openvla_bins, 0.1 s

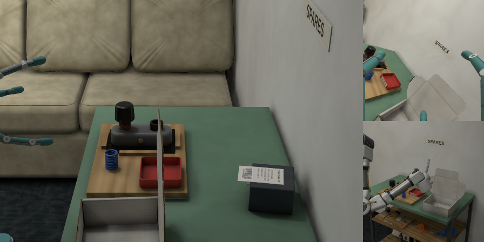R -304 -49 1242, 82 -18 54, 57 21 -80, 175, tips 0 -96 200, 83 48 200, -83 48 200. Base. Camera 862, 1 -90 -44

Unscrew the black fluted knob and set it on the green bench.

133 126 134 129 122 135 255 128 130 128 126 127 128 130 127 128 128 128 128
